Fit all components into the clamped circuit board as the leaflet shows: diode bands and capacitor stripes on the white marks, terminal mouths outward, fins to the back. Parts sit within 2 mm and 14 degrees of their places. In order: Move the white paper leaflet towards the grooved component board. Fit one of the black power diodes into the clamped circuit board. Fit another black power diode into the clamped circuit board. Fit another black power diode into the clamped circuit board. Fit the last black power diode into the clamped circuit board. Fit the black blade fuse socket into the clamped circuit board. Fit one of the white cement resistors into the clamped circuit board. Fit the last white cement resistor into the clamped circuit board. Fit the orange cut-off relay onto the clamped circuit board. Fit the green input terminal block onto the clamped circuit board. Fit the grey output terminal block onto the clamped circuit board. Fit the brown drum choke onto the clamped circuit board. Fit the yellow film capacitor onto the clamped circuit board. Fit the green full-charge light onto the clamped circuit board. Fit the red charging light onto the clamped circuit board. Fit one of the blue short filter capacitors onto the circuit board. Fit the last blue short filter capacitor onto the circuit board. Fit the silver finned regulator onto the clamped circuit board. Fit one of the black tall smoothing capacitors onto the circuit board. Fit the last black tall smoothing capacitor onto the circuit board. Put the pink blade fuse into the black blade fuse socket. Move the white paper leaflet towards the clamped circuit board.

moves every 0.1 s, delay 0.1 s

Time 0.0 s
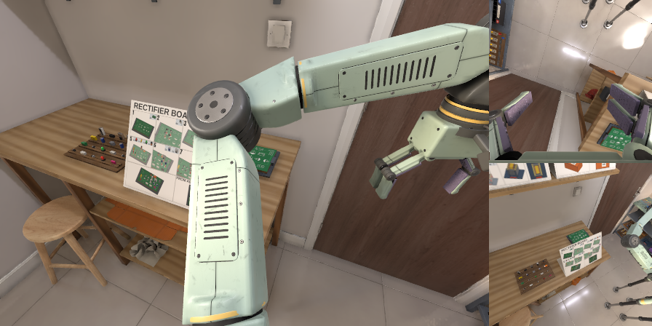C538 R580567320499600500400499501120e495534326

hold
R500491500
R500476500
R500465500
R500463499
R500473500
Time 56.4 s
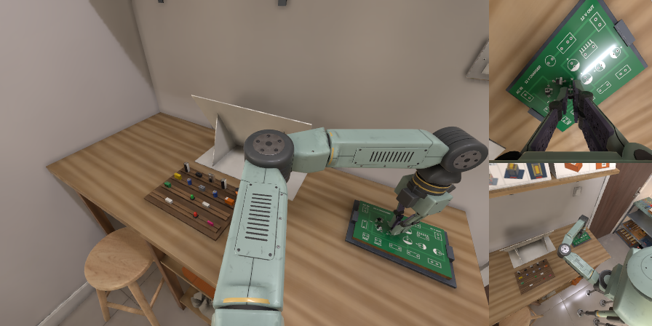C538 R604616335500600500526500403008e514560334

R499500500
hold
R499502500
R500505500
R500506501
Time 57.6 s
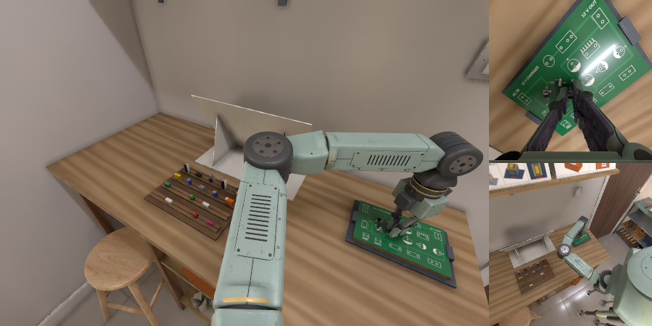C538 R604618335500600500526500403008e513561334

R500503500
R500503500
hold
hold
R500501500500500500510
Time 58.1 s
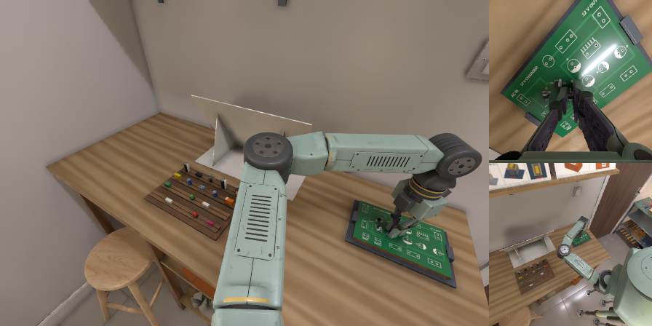C538 R604619336500600500526500403008e513561334

R500501500500500500506
hold
hold
R500495500
R500486500
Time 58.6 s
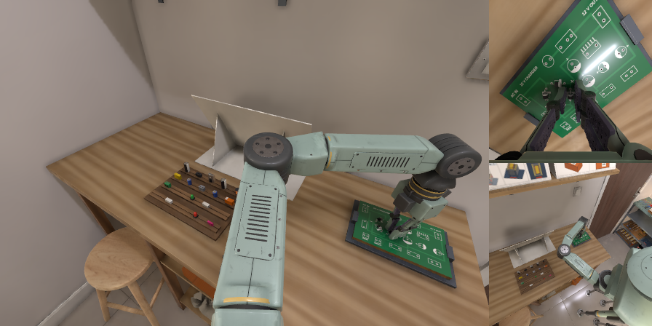C538 R604619335500600500526500403014e513562334

R490479501500501500500
R474478503500504500500
R458482505500506500508
R450489507500507500500
R446495508500508500500e448504498
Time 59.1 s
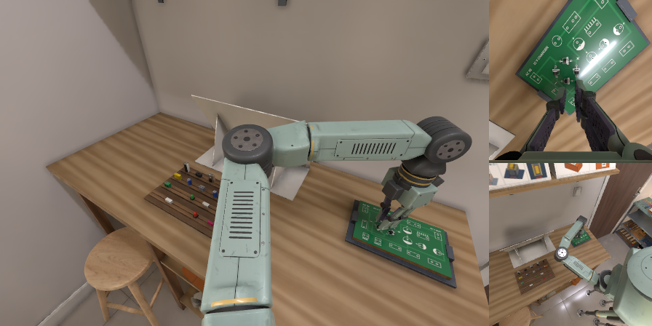C538 R591610337500600500520500402017e504557334

R446497509500508500500
R446499510499508501500
R446500512499508501500
R446500513500508501500
R445500515500508501500
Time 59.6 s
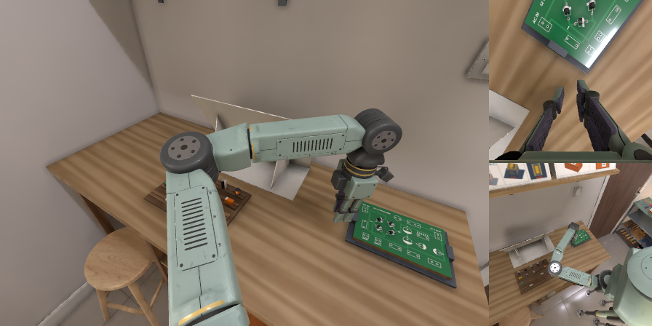C538 R563609342500600500506500400022e476559331

R447500515499509500500
R447500517499509500500
R448500518500508501500
R449500519500508501500e466499477
R449500520500508501500e470492476
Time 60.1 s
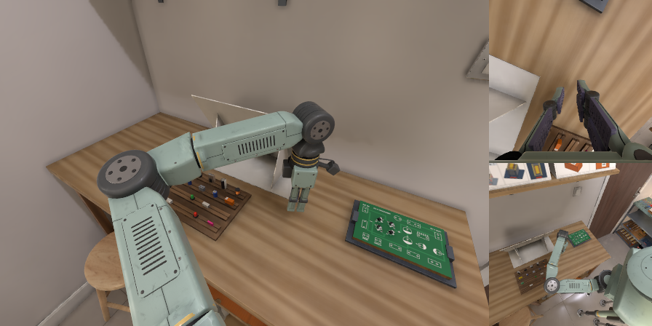C538 R535609351501600500490500401022e453563320

R449500522500508501500e472494476
R449500524501508501500
R451501524500508500500
R450500526500508500500
R451500527500508501500
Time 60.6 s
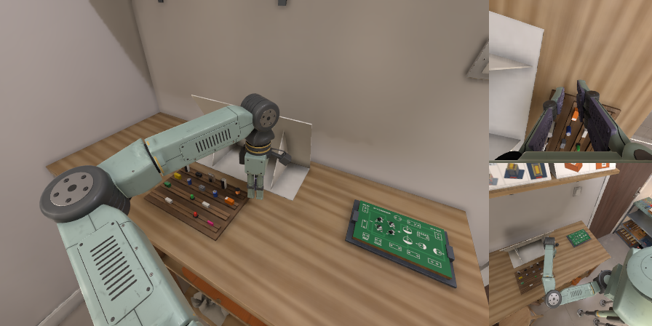C538 R508609363501600499475500403022e439562308

R453500527501508501500
R454500528501508501500
R453500530501508501500
R453500531500508501500
R455501532500508500500
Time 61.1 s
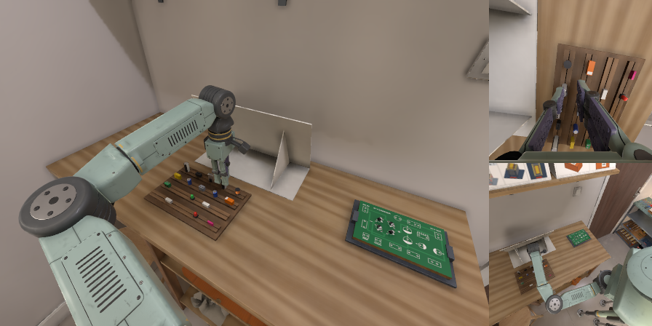C538 R483609378500600500461500408022e434564304

R457501533501508501500
R460505531501508501500
R465511528501507501500
R476516521501504501500
R488517512501502501500
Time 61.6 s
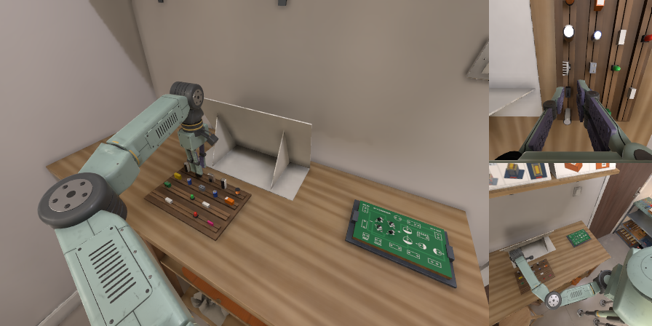C538 R462612393501600499449499414022e437565307

R497513505
R500507501
hold
hold
hold
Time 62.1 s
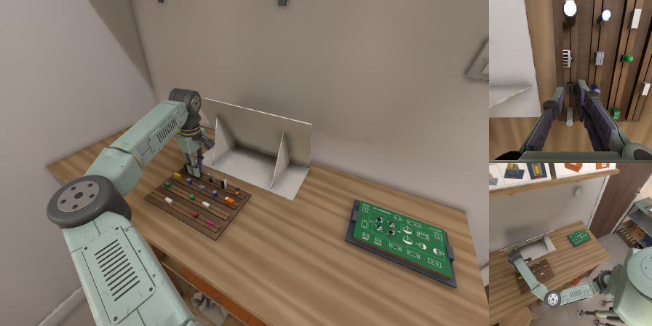C538 R460616395500600500448500414022e438567308

R500505501
R501511501
R501512500
R500508500
hold
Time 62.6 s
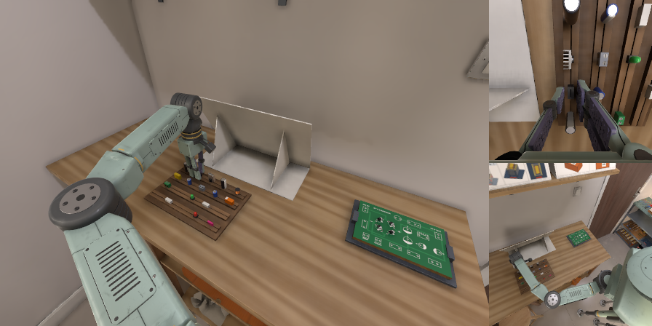C538 R460620395500600500448500414022e438569308

R500501500
R501500500500501500478
hold
R500500500
hold
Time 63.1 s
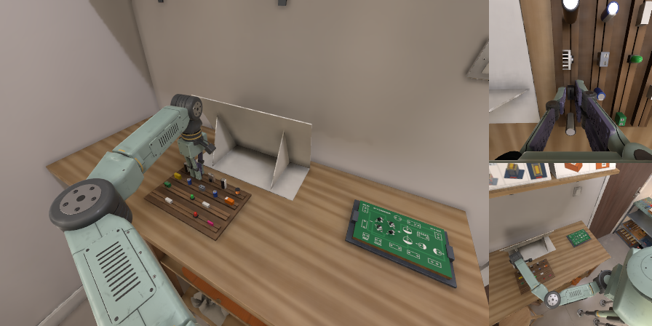C538 R460620395500600500448500415015e437569308

hold
hold
hold
hold
R500490500
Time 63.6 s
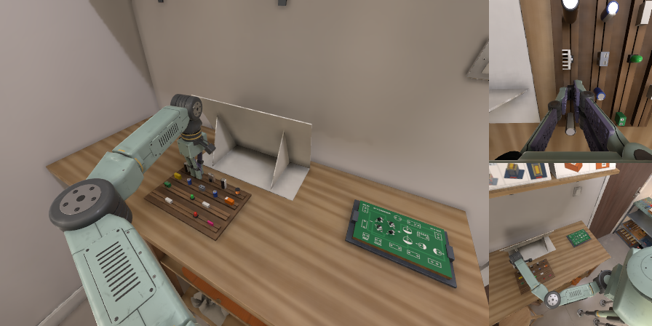C538 R460620395500600500448500415010e437569308

R502479499
R508467495
R516463490
R530474483
R541490477
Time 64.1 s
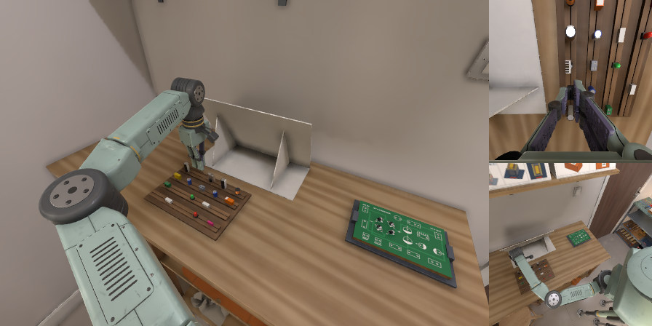C538 R465607392499600501448500415010e438563308

R548499473
R548500472499499499500e499489496
R550500472
R549500473
R550501473
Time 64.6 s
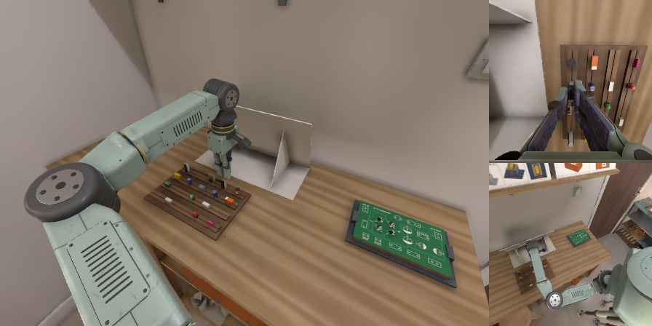C538 R490606378499600500449500414010e437558306

R549501473
R549500473
R550500473
R550500474
R550500474
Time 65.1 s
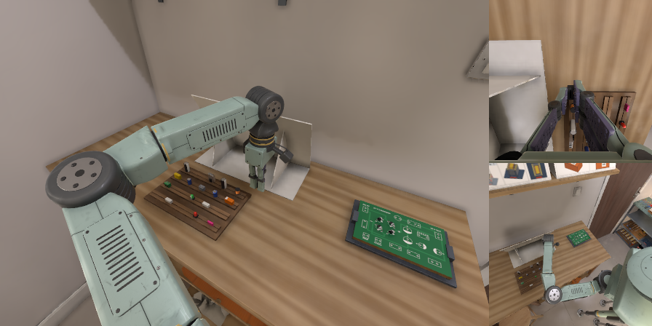C538 R516606364499600500449500414010e442556310

R548500475
R548500475
R549500474
R550500474500499499500
R550500475
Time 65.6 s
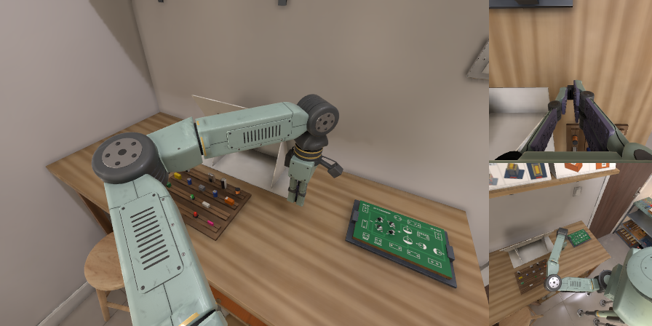C538 R541606351499600500449500414010e455553319

R549500475
R549500475
R550500475e543503517
R550500476e545505516
R549501477
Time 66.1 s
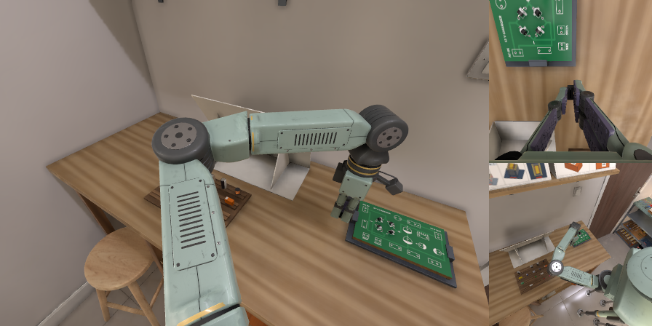C538 R568606338499600500449500414010e476551328

R549500476
R550500476
R549501477
R550503477
R550505476500499499500
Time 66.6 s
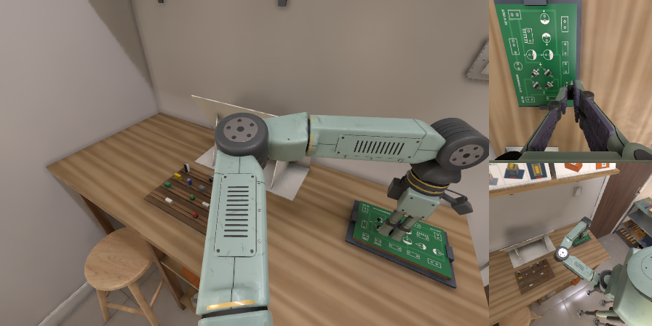C538 R594607325499600500449500414010e501550332

R548507477
R543512480
R536515485
R523517490
R511515495
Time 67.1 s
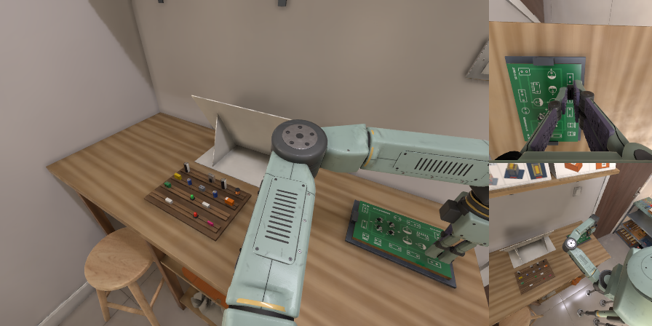C538 R616612315500600500450500413010e526552330

R503510499
hold
hold
hold
R500502500
R500505500
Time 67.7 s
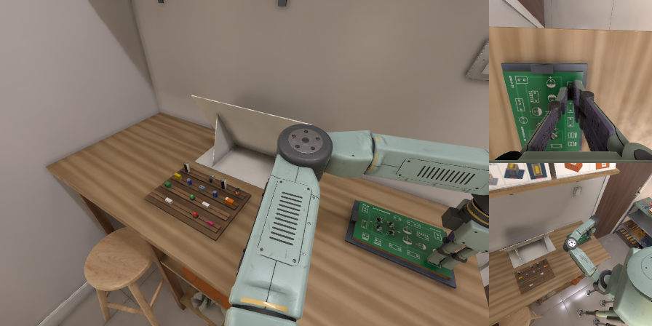C538 R618616314500600500450501413010e528555330

R500506500
R500505500
R500503500
hold
hold
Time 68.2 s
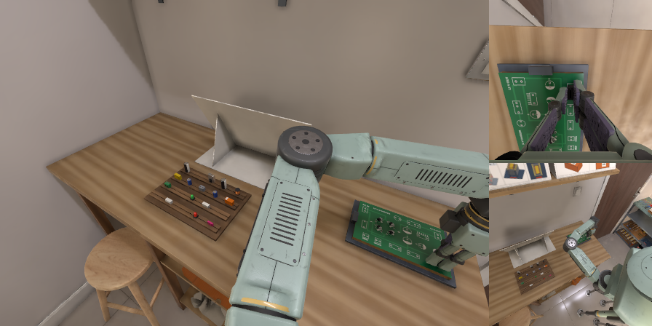C538 R618618314500600500450500413010e528556330

hold
R500501500
R500503500
R500504500
R500503500
hold
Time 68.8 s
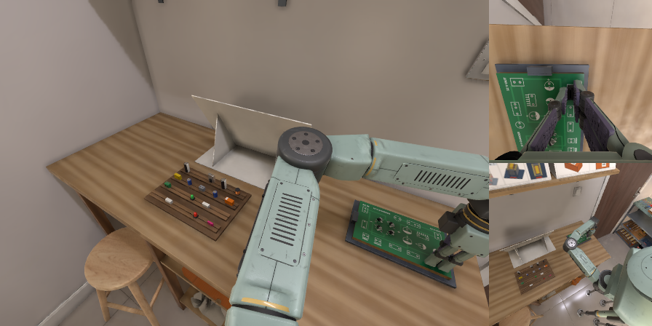C538 R618619314500600500450501413010e529556330

hold
R500501500499500500510
R500501500499500500509
hold
hold
R500494500
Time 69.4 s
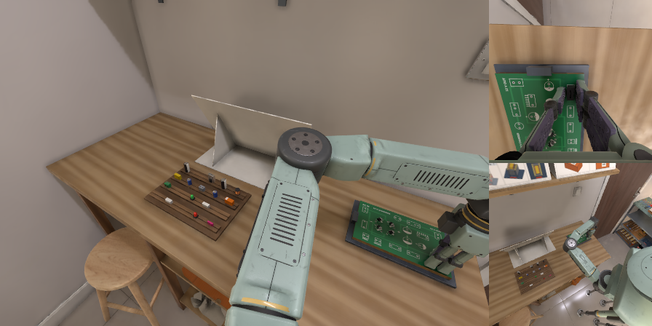C538 R618619314500600500450500413019e528556330

R500485500
R493476502
R480471506
R466475510
R454488513
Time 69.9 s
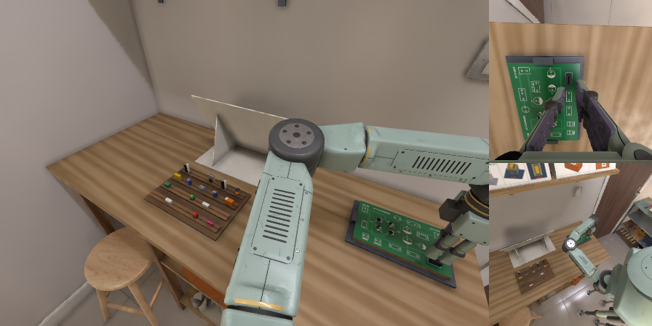C538 R613609316501600500450500413019e525552330

R448497515
R446500516500501501500
R445501516
R447501515
R445501516
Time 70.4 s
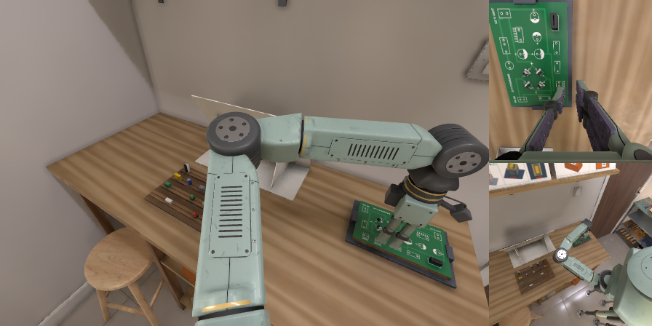C538 R585607324500600500449501414019e498550332

R445500516
R445500516
R446500515e449510485
R445501516e449510481
R446501516e452508478
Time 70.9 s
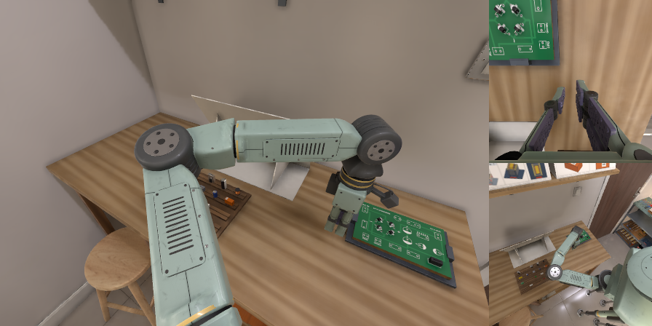C538 R556607332500600500449500414019e469553326

R446500516e453508475
R446500515
R447500515
R446500516
R445500516
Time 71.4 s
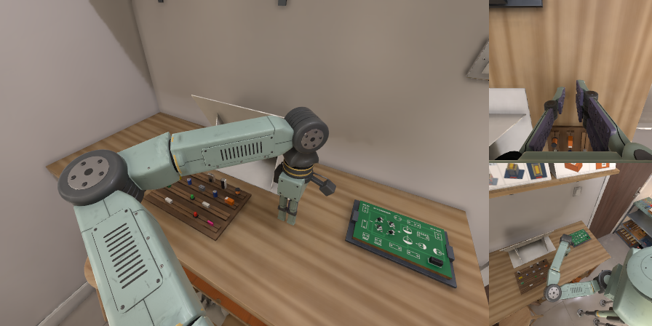C538 R528607340501600500449500414019e445557313

R445500516501501501500
R447500516
R447500516e476498468
R445500516e480489467
R445500516e482493469
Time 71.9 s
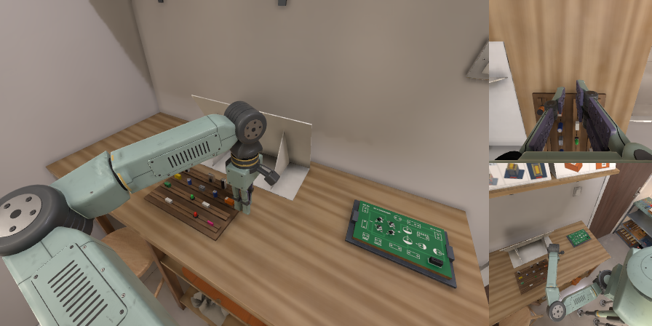C538 R499607348500600500448500414019e429561296

R445500515
R446500515
R447501515
R447502516
R447504516
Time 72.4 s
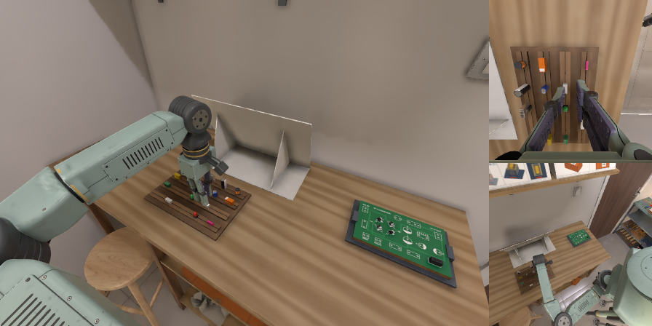C538 R473607355500600500448500414019e421561283

R447506515
R449510514
R456514513500501501500
R466517510
R483517506
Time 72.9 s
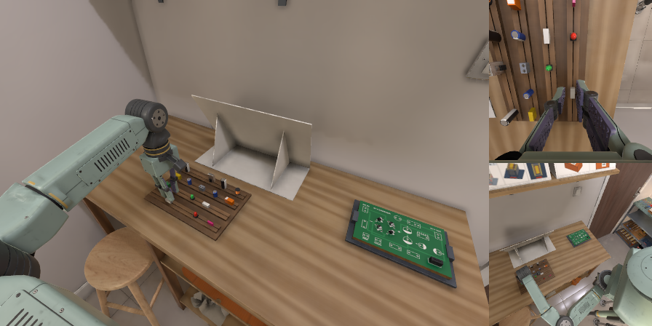C538 R444612364500600499448500415019e419564278

R494513503
R499507501
hold
hold
hold
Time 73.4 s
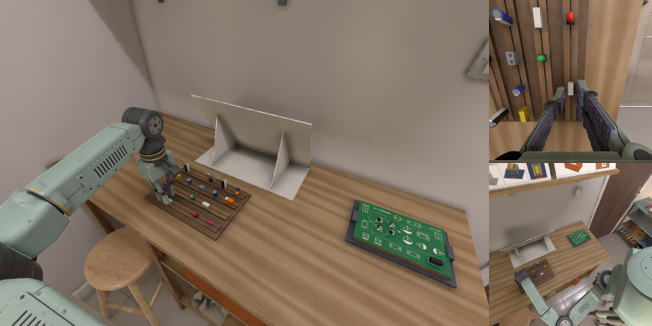C538 R442617365500600500448500415019e418567278

R500505500
R500510500
R500510500
R500507500
hold
